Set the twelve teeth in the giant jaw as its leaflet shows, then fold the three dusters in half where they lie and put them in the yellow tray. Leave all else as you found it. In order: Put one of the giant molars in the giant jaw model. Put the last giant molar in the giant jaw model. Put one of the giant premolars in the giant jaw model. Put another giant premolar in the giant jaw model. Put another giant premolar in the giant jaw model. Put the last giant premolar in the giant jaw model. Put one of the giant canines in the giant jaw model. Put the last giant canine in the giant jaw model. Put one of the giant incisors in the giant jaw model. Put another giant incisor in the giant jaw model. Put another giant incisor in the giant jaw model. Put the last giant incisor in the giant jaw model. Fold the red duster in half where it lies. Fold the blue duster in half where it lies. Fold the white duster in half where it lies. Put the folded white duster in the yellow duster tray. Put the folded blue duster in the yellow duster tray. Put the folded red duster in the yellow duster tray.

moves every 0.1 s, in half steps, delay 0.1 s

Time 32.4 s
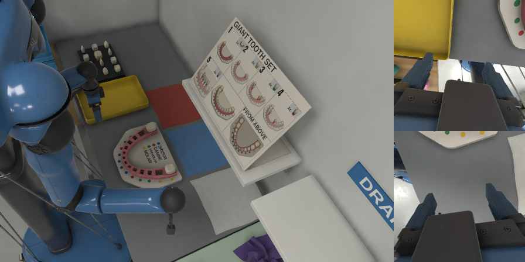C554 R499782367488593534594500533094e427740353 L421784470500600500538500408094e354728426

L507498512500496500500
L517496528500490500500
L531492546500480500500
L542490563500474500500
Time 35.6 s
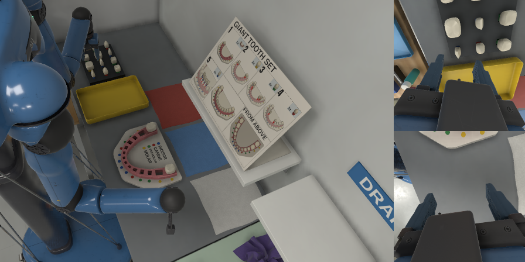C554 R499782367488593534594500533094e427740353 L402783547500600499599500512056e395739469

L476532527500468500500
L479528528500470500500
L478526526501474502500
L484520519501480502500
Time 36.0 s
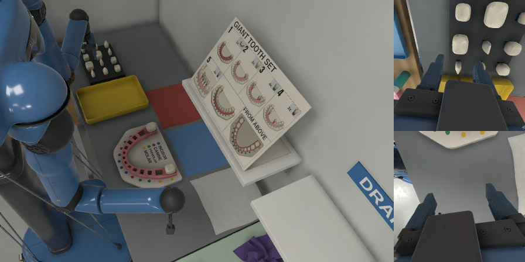C554 R499782367488593534594500533094e427740353 L397790554500600500593500536056e394738474

L490512513500486500500
L495506504
hold
hold
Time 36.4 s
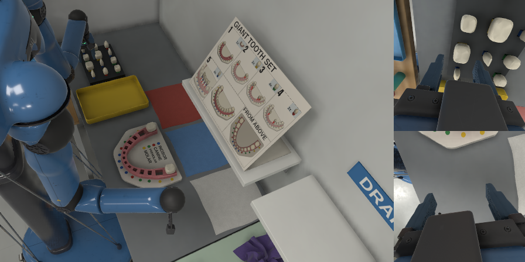C554 R499782367488593534594500533094e427740353 L395792556500600499590500543056e394737476

hold
hold
L501504502
L503512501
L505520502502500499500
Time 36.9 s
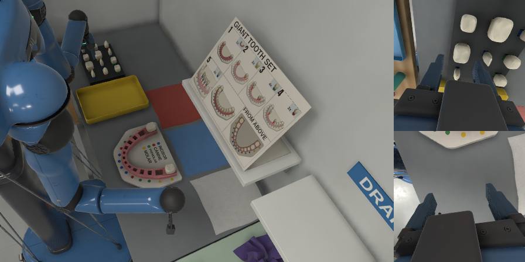C554 R499782367488593534594500533094e427740353 L395793556500600499590500543056e394737476

L506528504
L503534503
L501534502
L501532502
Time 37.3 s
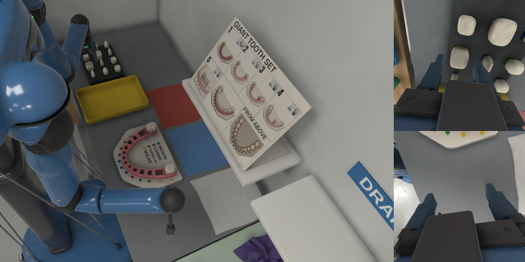C554 R499782367488593534594500533094e427740353 L396799556500600500590500543056e394737477

L500530500
L500524500
L500514500
hold
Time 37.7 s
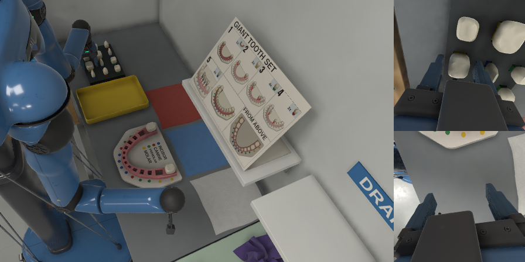C554 R499782367488593534594500533094e427740353 L396806557500600500590500543056e394737477

hold
L499500498
hold
L500500500501500502460
L500500500501500502460
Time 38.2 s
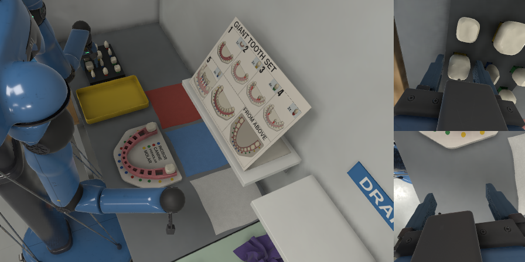C554 R499782367488593534594500533094e427740353 L396806557500600500590500543056e394737477

L500500500500500500460
L500500500500500500460
L500498500500500500462
hold
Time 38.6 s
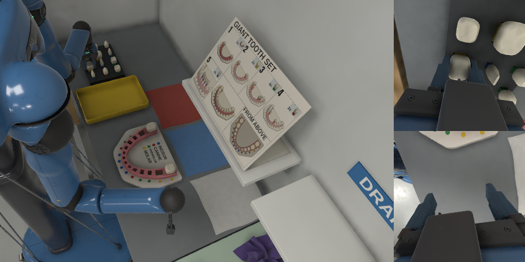C554 R499782367488593534594500533094e427740353 L396806557500600500590500543035e394737477

hold
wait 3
L500490500
L500478500
L500460500
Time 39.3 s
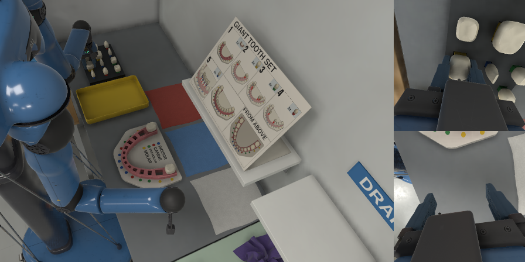C554 R499782367488593534594500533094e427740353 L396805557500600500590500543035e394737477

L500442500
L505426496
L515420488500504500500
L539446468500514500500
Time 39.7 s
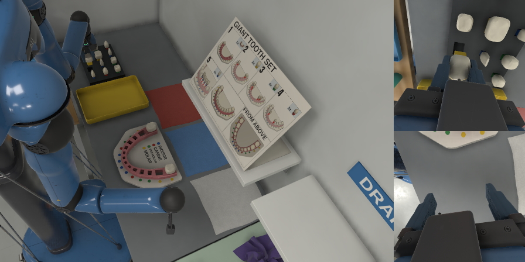C554 R499782367488593534594500533094e427740353 L397791556500600501590500543035e394737476

L562480450498522501500
L574496443498526501500
L576500442499526498500
L574500443499526498500
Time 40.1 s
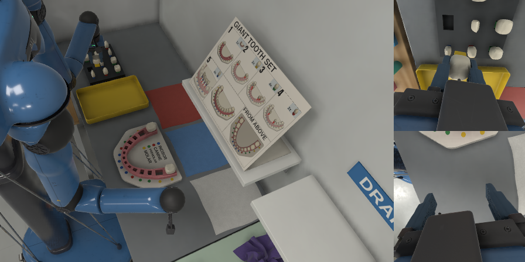C554 R499782367488593534594500533094e427740353 L411786545499600501596500527035e396739469

L576500442497526499500
L574502441500526500500
L572502438500526500500
L568502433499528498500
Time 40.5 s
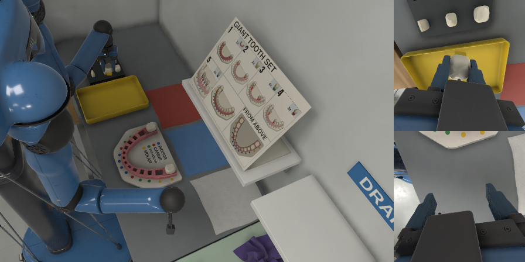C554 R499782367488593534594500533094e427740353 L427786533499600501600501507035e397740460

L563500430499528498500
L560502427497528499500
L556502423497526499500
L551502420499526498500
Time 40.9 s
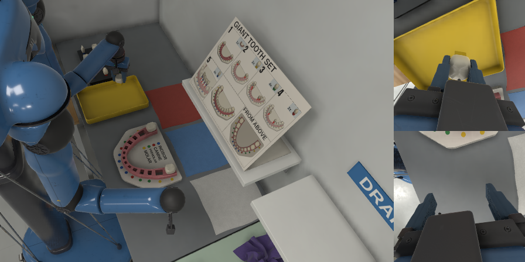C554 R499782367488593534594500533094e427740353 L441786517500600500599501486035e395741454

L543502417500528500500
L538502415500526500500
L534502410497526499500
L529502409497526499500
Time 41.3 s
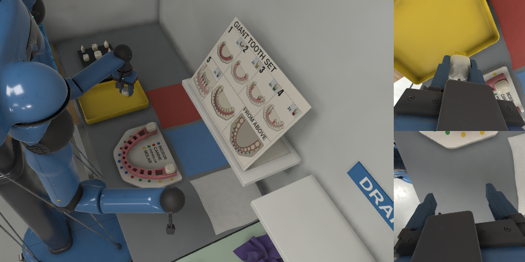C554 R499782367488593534594500533094e427740353 L451787498499600501594501466035e390740449

L522502408499526498500
L518502407499524498500
L518502407498524501500
L519504407498526501500
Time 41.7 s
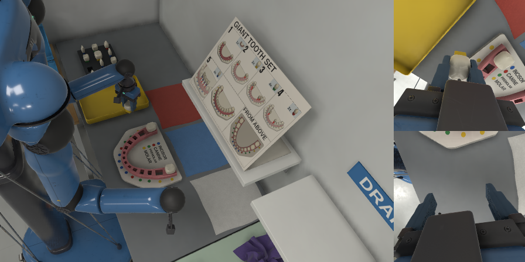C554 R499782367488593534594500533094e427740353 L456787478500600501586501449035e383740447

L518504409497524499500
L516502421497520499500
L513502435498518501500
L508502454498512501500
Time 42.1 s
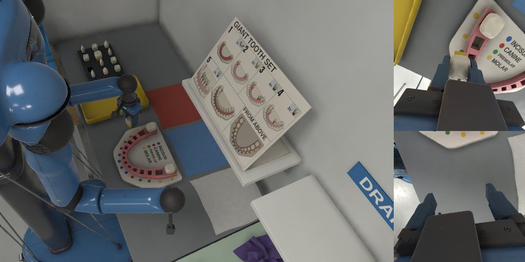C554 R499782367488593534594500533094e427740353 L460787459500600501576501435035e381740450

L504502473497508499500
L504500488
L501500497500500500500
hold
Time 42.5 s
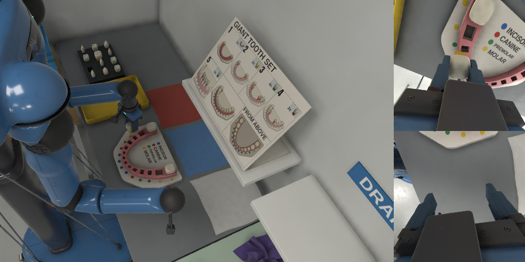C554 R499782367488593534594500533094e427740353 L461788454500600500572500431035e381740452

hold
L507502502500502500500
L515506505500506500500
L526510511500510500500
L534516517500512500500
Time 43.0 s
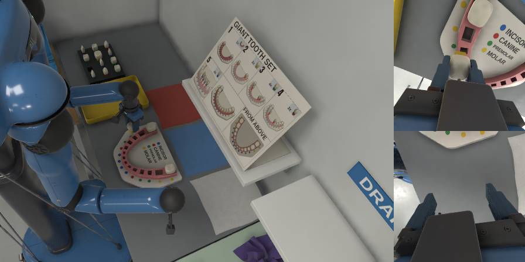C554 R499782367488593534594500533094e427740353 L462788454500600500571500429035e383740452

L537522518500512500500
L532526516500510500500
L519522510
L508516503
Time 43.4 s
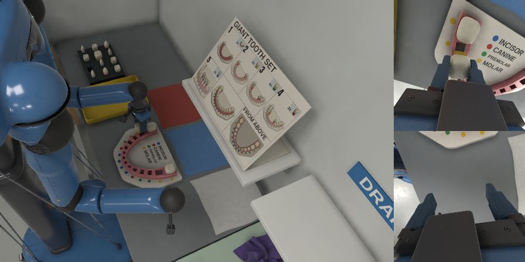C554 R499782367488593534594500533094e427740353 L470793458499600500564500423035e390741452

L500508500
hold
hold
hold
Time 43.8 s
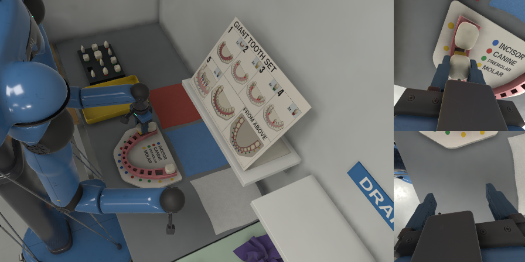C554 R499782367488593534594500533094e427740353 L471796459500600500564500423035e391741452

L502502499
L500504500
L500506500500502500500
L498510501
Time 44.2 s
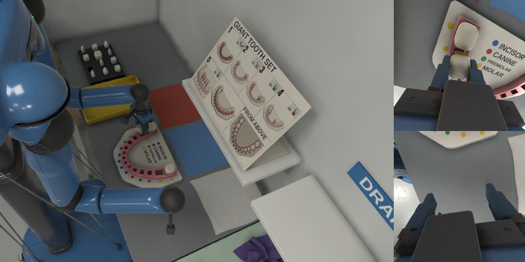C554 R499782367488593534594500533094e427740353 L471796459500600500564500423035e391741452

L500510500
L500510500
L500508500
L500508500
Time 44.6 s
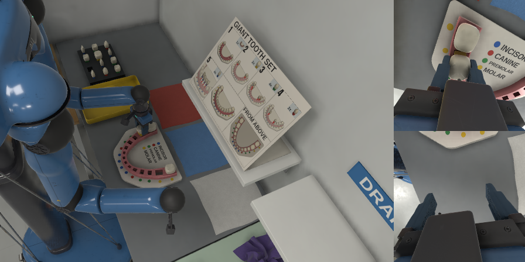C554 R499782367488593534594500533094e427740353 L471799459500600500564500423035e391741452

L500508500
L500506500
hold
hold
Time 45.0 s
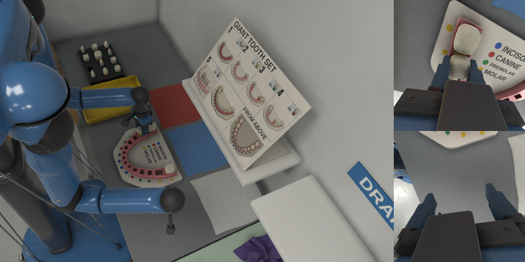C554 R499782367488593534594500533094e427740353 L471801459500600500564500423035e391741452

hold
L500500500
L500504500
L500506500
L500508500
L500508500
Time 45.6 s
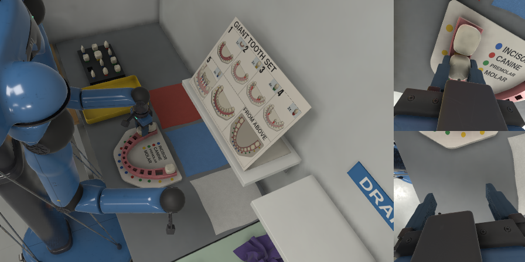C554 R499782367488593534594500533094e427740353 L471801459500600500564500423035e391741452

L500508500
L500508500
L499508498
L499506498
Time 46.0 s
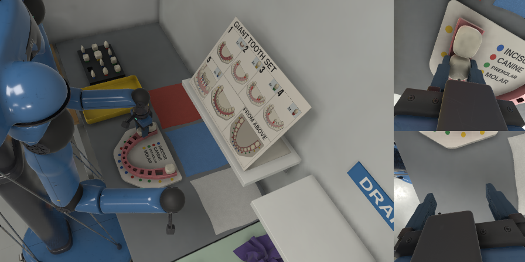C554 R499782367488593534594500533094e427740353 L471803459500600500564500423035e391741452

L500504500499500498500
L500504500
hold
hold
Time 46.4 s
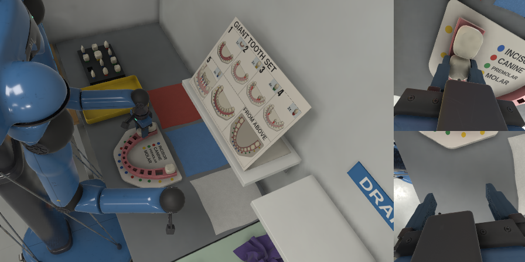C554 R499782367488593534594500533094e427740353 L471804459501600500564500423035e391740452

L500506500
L500508500
L500510500
L500512500
hold
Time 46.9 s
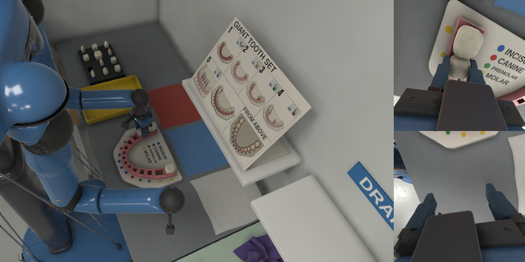C554 R499781367488593534594500533094e427740353 L471804459501600500564500423035e391740452

hold
L500510500
L500508500
L500504500
L500500500
L500498500
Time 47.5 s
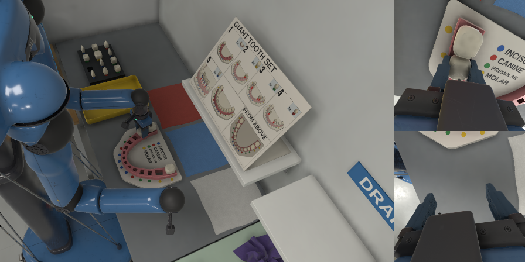C554 R499782367488593534594500533094e427740353 L471804459501600500564500423035e391741452

L500496500
hold
hold
hold
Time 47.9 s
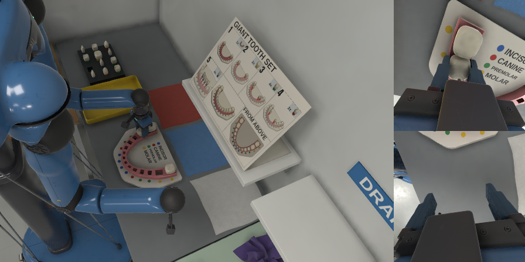C554 R499782367488593534594500533094e427740353 L471804459500600500564500423035e391741452

L500498500500500500510
hold
hold
hold
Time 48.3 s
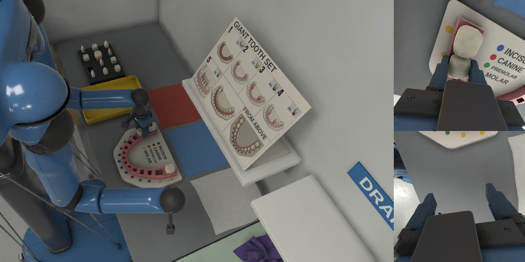C554 R499782367488593534594500533094e427740353 L471804459500600500564500423044e391741452

hold
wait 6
L500496500
L500494500
hold
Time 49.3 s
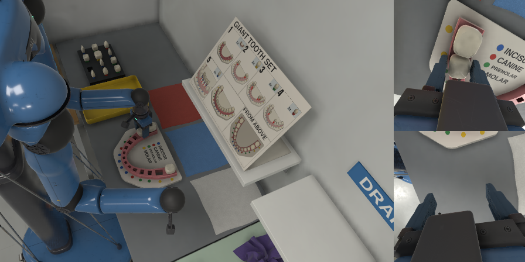C554 R499782367488593534594500533094e427740353 L471803459500600500564500423045e391741452

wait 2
L500500500500500500460
L500500500500500500460
L500500500500500500460
L500498500500500500460
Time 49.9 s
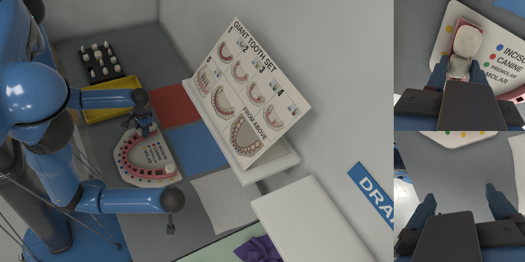C554 R499782367488593534594500533094e427740353 L471803459500600500564500423036e391741452

L500498500500500500490
L500500500500500500490
L500500500500500500490
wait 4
L499500498
L499504498
L500506500
L500510500
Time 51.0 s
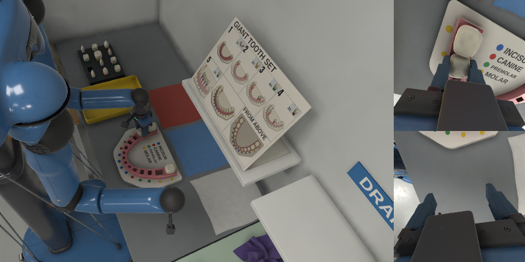C554 R499782367488593534594500533094e427740353 L471803459500600500564500423035e391740452

L500512500
L500516500
L500518500
L500520500
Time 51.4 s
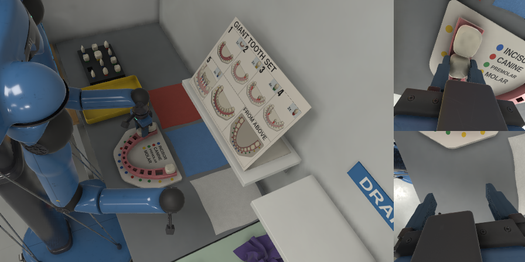C554 R499781367488593534594500533094e427740353 L471803459500600500564500423035e391740452

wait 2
L500516500
L500514500
L500508500
L500502500
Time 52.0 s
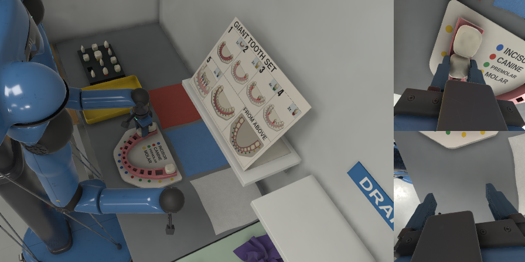C554 R499782367488593534594500533094e427740353 L471803459500600500564500423035e391741452

L500498500
L500496500
hold
hold
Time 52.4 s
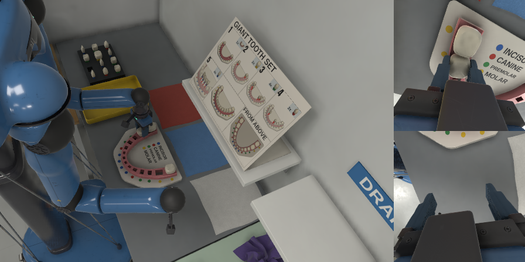C554 R499782367488593534594500533094e427740353 L471802459500600500564500423035e391741452

hold
L499502498
L500504500
L500504500
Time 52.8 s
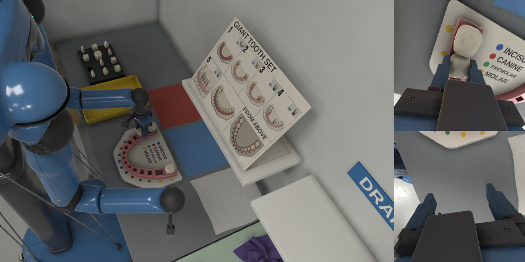C554 R499782367488593534594500533094e427740353 L471803459500600500564500423035e391741452

hold
hold
L500502500500500500517
hold
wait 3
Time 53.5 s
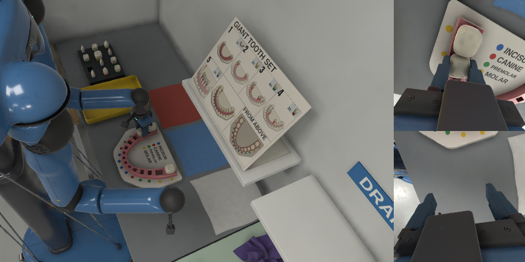C554 R499782367488593534594500533094e427740353 L471803459500600500564500423037e391741452

hold
hold
hold
L500488500
L498474501
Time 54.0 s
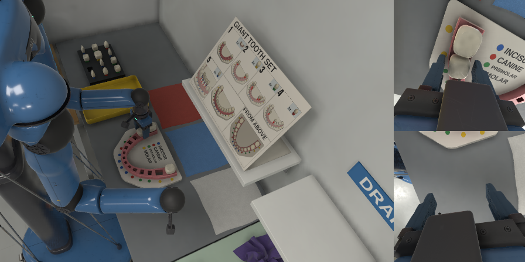C554 R499782367488593534594500533094e427740353 L471803459500600500564500423052e391741452

L498454505
L495440515500496500500
L483456545500486500500
L471482575501478502500
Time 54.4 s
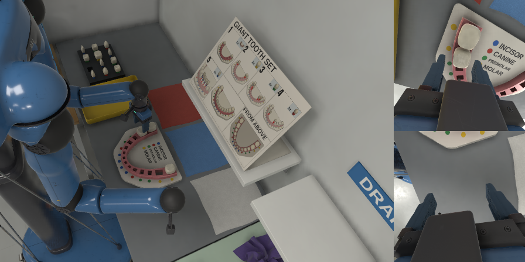C554 R499782367488593534594500533094e427740353 L470792461501600500566499425052e390741452

L468496590501474502500
L466500590500474500500
L466500590500474500500
L466500590501472502500
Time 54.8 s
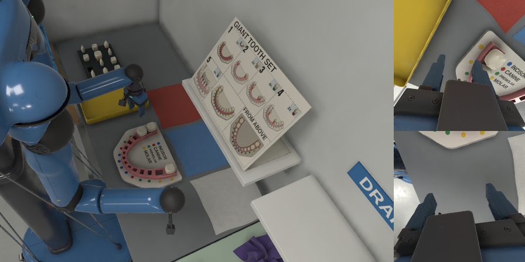C554 R499782367488593534594500533094e427740353 L462791481501600499579499439052e389740450

L468500590503472501500
L466500590503474501500
L465500591501474502500
L464500589500472500500
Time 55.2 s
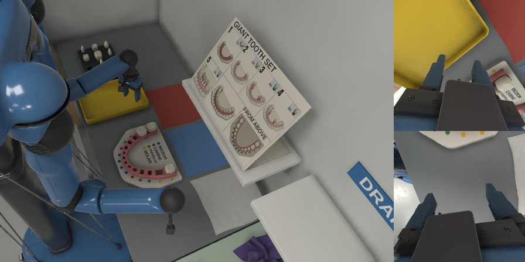C554 R499782367488593534594500533094e427740353 L455791500500600499590500456052e392741451

L464500589502472499500
L459500589503472501500
L457500588503472501500
L455500584501472502500
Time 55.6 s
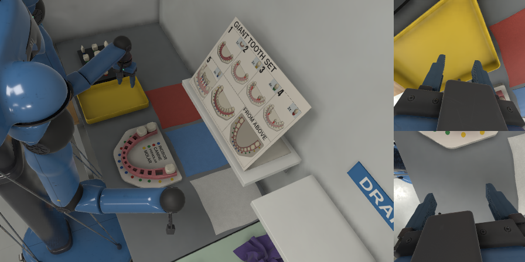C554 R499782367488593534594500533094e427740353 L446791520501600499597499476052e397740456

L453500583501474502500
L451500583501476502500
L448502582500476500500
L445502579502474499500
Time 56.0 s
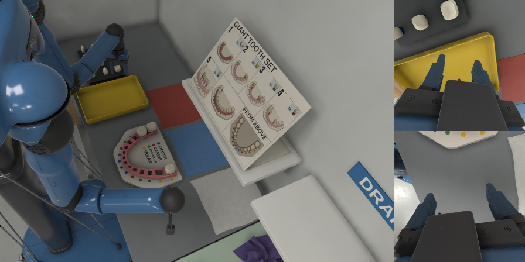C554 R499782367488593534594500533094e427740353 L436791538500600499600500496052e401739466

L444500576503474501500
L444500576501474502500
L441502574501474502500
L438502573501474502500
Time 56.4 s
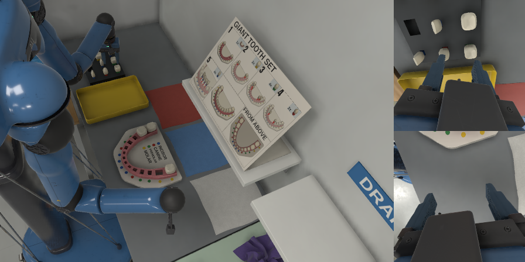C554 R499782367488593534594500533094e427740353 L423791555500600499599500516052e401737477

L438502573502474499500
L440500571502474499500
L444500565501476502500
L452502557501480502500
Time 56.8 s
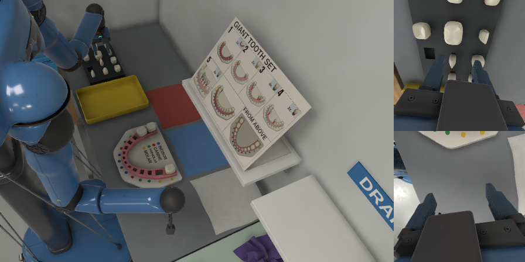C554 R499782367488593534594500533094e427740353 L409792571500600500594500535052e399732490

L471510535502488499500
L489516515502494499500
L497510503
hold
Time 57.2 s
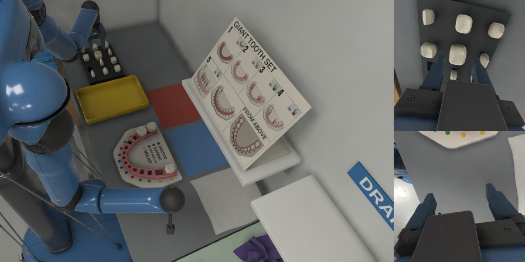C554 R499782367488593534594500533094e427740353 L404794578501600500590500543052e397728499

hold
hold
L499508498
L497516499
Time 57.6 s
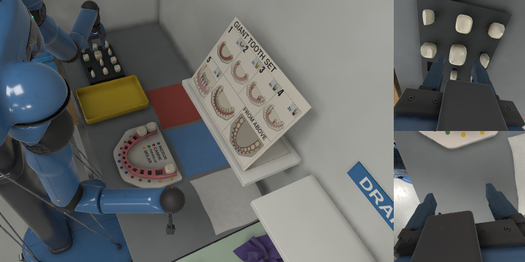C554 R499782367488593534594500533094e427740353 L404795578500600500590499543052e397728499

L497522497
L497528497499500503500
L499532496
L500530500500500500500
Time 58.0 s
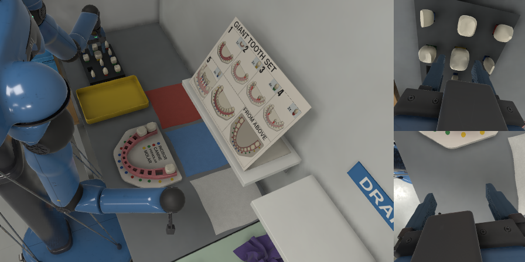C554 R499782367488593534594500533094e427740353 L403800577499600499590501543052e397727499

L500524500
L500516500
L500508500
hold
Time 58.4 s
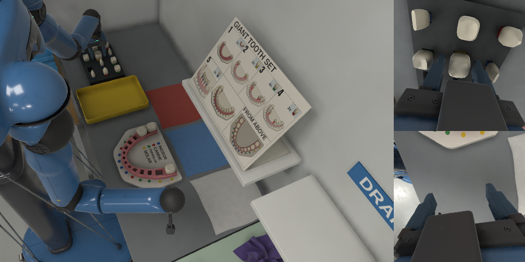C554 R499782367488593534594500533094e427740353 L403805577500600499590501543052e397727500

hold
L500498500500500500460
L500500500500500500460
L500500500500500500460
hold
L500498500500500500460
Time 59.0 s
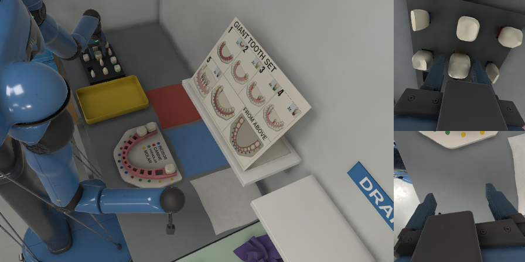C554 R499782367488593534594500533094e427740353 L403805577500600500590501543042e397727500

L500498500500500500490
L500498500500500500490
L500500500500500500490
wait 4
L500490500
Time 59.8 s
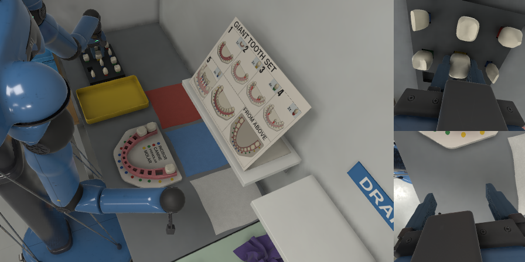C554 R499782367488593534594500533094e427740353 L403805577500600499590501543035e397726501

L500478500
L500458500
L499440498
L505428492500502500500
